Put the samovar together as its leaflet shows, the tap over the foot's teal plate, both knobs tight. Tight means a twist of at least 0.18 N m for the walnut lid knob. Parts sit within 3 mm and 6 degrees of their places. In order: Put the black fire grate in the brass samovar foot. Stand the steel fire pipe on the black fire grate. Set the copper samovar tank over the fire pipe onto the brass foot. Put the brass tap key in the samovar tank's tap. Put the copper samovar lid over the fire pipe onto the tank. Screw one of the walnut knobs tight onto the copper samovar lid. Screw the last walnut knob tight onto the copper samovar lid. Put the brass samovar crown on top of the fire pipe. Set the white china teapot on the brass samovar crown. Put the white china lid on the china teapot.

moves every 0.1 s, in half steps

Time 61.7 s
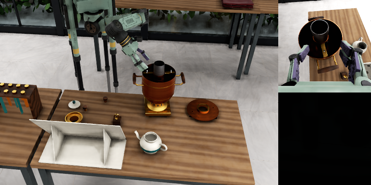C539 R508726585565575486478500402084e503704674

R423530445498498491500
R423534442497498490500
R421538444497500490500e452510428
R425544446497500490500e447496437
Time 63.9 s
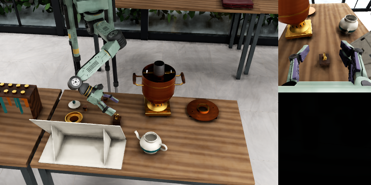C539 R468778556583554485482500402084e470720635

hold
hold
R500504500500498500460
R497512500500494500460
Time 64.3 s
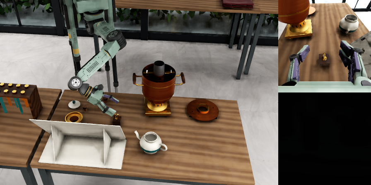C539 R468778556583554486483500401081e469720634

R497524500500492500460
R497534500500492500460
R498544501500492500461
R498546501500494500500
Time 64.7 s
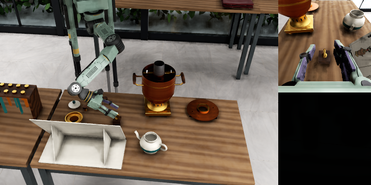C539 R468786556583554491490500401047e467726632

R497540500
R500528500
R500518500
R500510500
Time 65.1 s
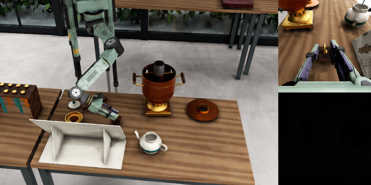C539 R467792556584554492490500400031e466730631

hold
hold
hold
R500500500500500500469
hold
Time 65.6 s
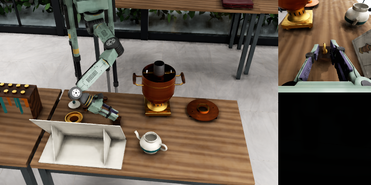C539 R467792556584554491490500401029e466730631

hold
hold
hold
hold
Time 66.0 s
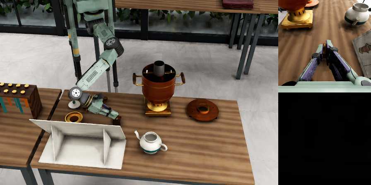C539 R467792556584554491490500401007e465730631

hold
hold
hold
hold
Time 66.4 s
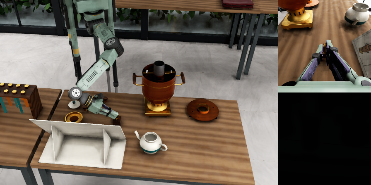C539 R467792556584554491490500401006e465730631

R500496500
R500490500
R500478500e497480500
R500466500
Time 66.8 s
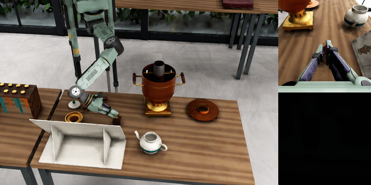C539 R467789556584554491490500401006e465729631

R500460500
R501458502e502474503
R502464499e495464504
R499472498e491468502
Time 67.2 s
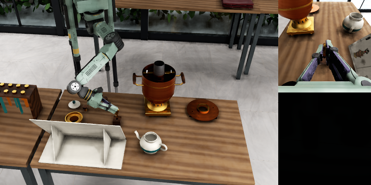C539 R467781556584554491490500401006e466722632

R500484500e494484499
Re497490500
hold
hold
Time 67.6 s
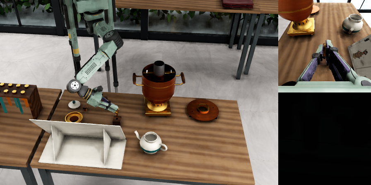C539 R468780556584554492490500401006e465719632

R501498512
R502494526500498500500
R505488548
R506484565e533460528
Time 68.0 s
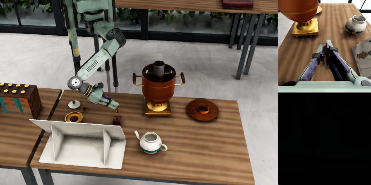C539 R468778563584554492490499400006e469717635

R510480582500496500500e534442537
R513476595503494500500e539444543
R516474600503492500500e544456547
R519472597e545462551
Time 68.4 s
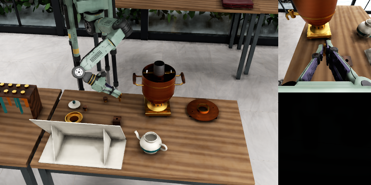C539 R471773583584554494493499400006e478706644

R529468590500494500500e547462557
R541464584500494500500e543458562
R552462574503492500500e544462567
R561458569e548472576
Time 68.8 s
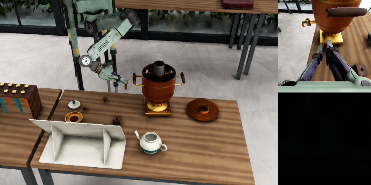C539 R481765600584554497496500400006e488697657

R567454568502494499500
R567454565500494500500
R565458562500494500500
R559468556e531482579
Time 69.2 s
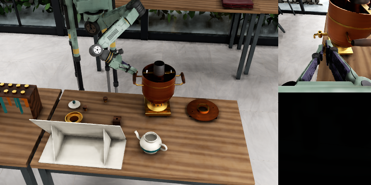C539 R493757612584555499499500400006e497691676

R546480546502496499500
R536490536
R519498519
R509504508
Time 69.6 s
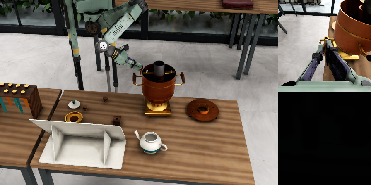C539 R501755620584554501501500400006e501689687

hold
hold
hold
R512500499e508510507
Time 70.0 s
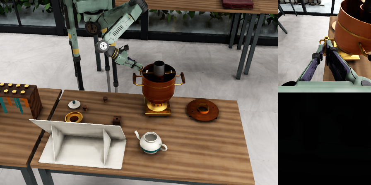C539 R501755620584554501501500400006e501689687

R524502499e518520514
R543502501e525528524
R560502501499500498500
R570502501
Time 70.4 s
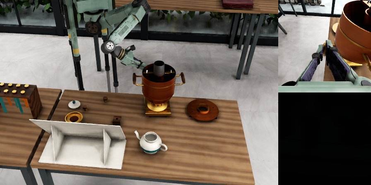C539 R510755620584554501501500400006e505694691

R569502499
R558502495
R548504495e513520518
R532508494e515530511
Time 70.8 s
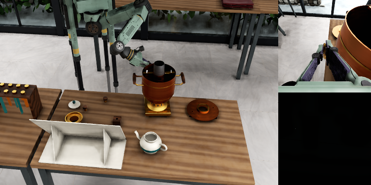C539 R523756619584554501501500400006e508696697

R520512493e514530502
R510514493
R502518496
R500522500
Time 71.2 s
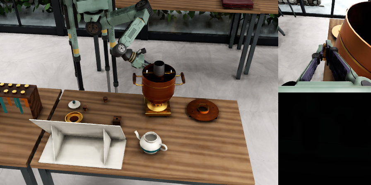C539 R525760618584554501501500400006e510701696

R500526500
R500526500
R500522500
R501514502
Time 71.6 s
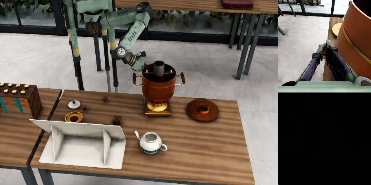C539 R525765618584554501501500400006e511704695

R501508502
hold
R500502500
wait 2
R500502500500500500514
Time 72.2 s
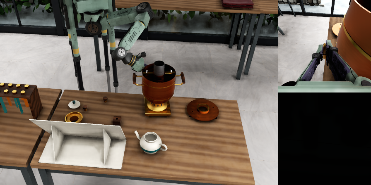C539 R525765618584554501501500400006e511705695

R500502500500500500509
hold
R500500500
R496498501
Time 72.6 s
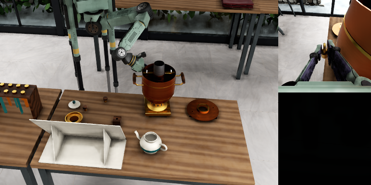C539 R525766618584554501501500400015e511705695

R491496502
R482490503
R472486503
R462478506501500502500
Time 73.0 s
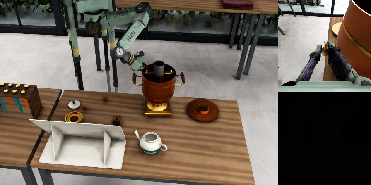C539 R522764618584554501501500400015e510704694

R454472509501498504500
R454464511500498507500
R456454515499496513500
R463448520500494517500e493476518
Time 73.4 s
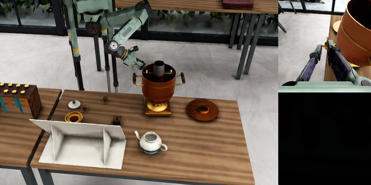C539 R512756621581559502502500400015e509701695

R468448521500494520500e495478524
R477454519499496518500e497484527
R487468512501496514500
R493482508502496509500
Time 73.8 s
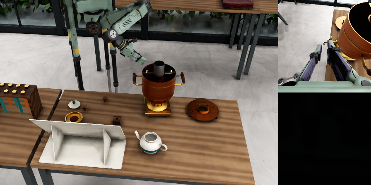C539 R507747625573568504505500400015e509697700

R497492502
hold
hold
hold
B500501500
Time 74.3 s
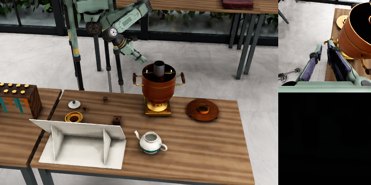C539 R506746625572569505506500400015e509697700

B501505500
B502510500
B504516500
B505520500
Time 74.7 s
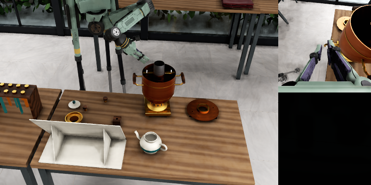C539 R511746626572569505506500400015e512697700

B505525500
B506529500
B507534499
B508537499
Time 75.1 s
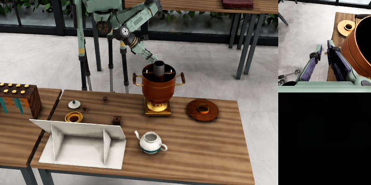C539 R524746627572569505506500400015e525697702

B508539500
B509541500
B509542500
B509543500
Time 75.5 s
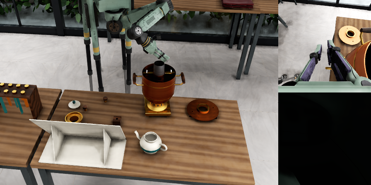C539 R542746629572569505506500400015e542697704

B509543500
B509543499
B509542499
B508540500
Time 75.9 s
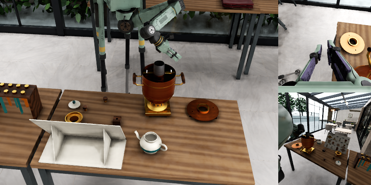C539 R560746632572569504506500400015e560697706

B508538500
B507534500
B507530500
B506527500
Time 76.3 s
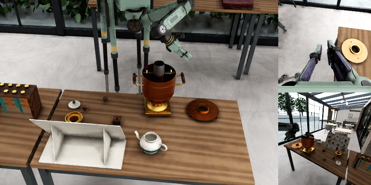C539 R575746634572569504506500400015e576697708

B505523500
B503518500
B502512500
B501506499
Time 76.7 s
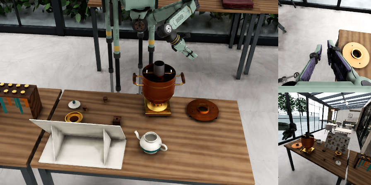C539 R582746635572570504506500400015e584697709

hold
hold
hold
hold
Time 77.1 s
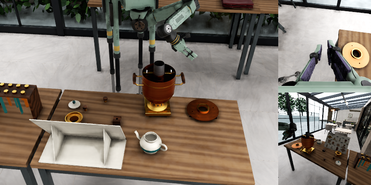C539 R581746634572569504506500400015e584697709

R505504489501500504540
R507508475499498508540
R512514456497496517540
R517520438497494522540
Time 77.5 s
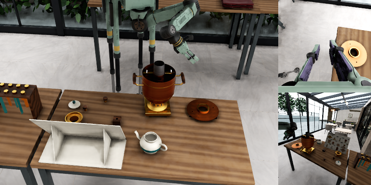C539 R583748628565576505508500400031e585700706

R522526422497494530540
R524528411495494534540e499536444
R526532407493492535540
R526536407493492535540
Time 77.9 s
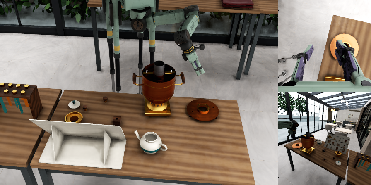C539 R588754609544589507514500401067e584708694

R524544411493492535534
R523552413492492536500
R521560420490492534500e482548441
R520564423489492533500e477546442
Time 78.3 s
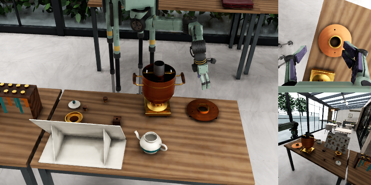C539 R593766591518598505521501402096e581719679

R519560431490494530500
R516552441492496526500
R511536457493496518500
R505522474495496511500
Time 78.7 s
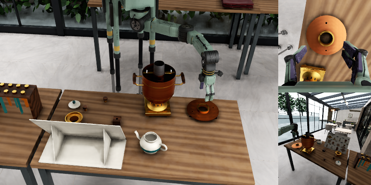C539 R596775580501600501524501403096e574727667

R503510488
hold
hold
hold
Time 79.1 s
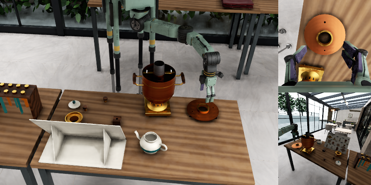C539 R596776579500600500525500403096e573728665

R502508499
R502518499
R499534498
R499546498
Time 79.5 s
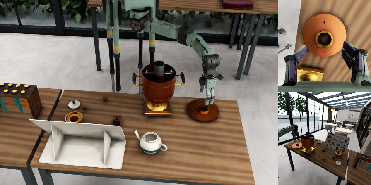C539 R596781579500600500525500403096e573730666

R502558499
R502564499e504528505
R500564500e504526509
R500554500
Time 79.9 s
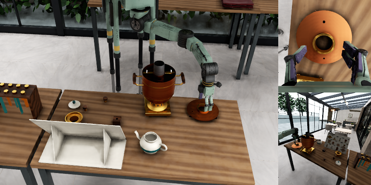C539 R596794579500600500525500403096e574736666

R501546502
R500532500
R500522500
R500512500
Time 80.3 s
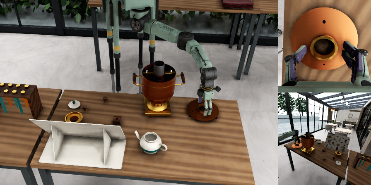C539 R596801579500600500525500403096e574740666

R500504500
hold
R500500500
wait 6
R498500501500500500464
hold
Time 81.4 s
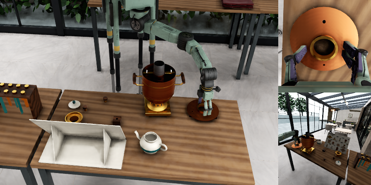C539 R596801579500600500525500403096e574740667

R500500500
hold
hold
hold
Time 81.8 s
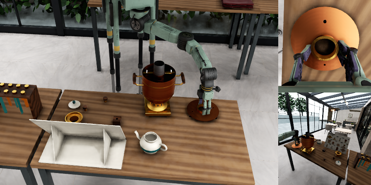C539 R596801579500600500525500403071e574740666

hold
hold
hold
hold
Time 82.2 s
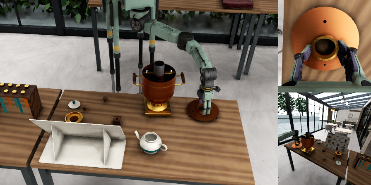C539 R596801579500600500525500403070e574740666

R500498500
R500492500
R500480500
R500468500
